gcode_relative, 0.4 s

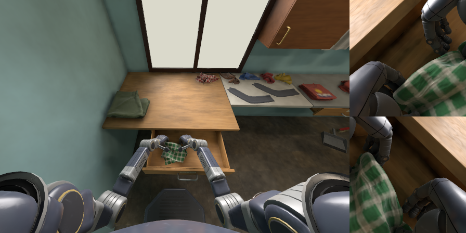R 472 -56 668, -5 13 -99, 93 37 0, 24, tips 15 28 124, 21 66 126, 4 66 125, -13 66 122, -27 68 109. L 472 69 667, -5 -13 -99, -92 38 -1, 26, tips 15 -27 124, 21 -68 125, 4 -67 125, -13 -66 122, -28 -68 109. Base. Head 0 52. Camera 108 0 1487, 62 0 -79, 0 -100 0

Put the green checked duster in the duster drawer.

T1 G91 G1 X-0.1 Y0.0 Z2.2 A0.0 B0.0 C0.0 S23.7
T1 M100 (middle) -0.1 -1.2 -0.3
T2 G91 G1 X0.0 Y0.0 Z2.1 A0.0 B0.0 C0.0 S22.9
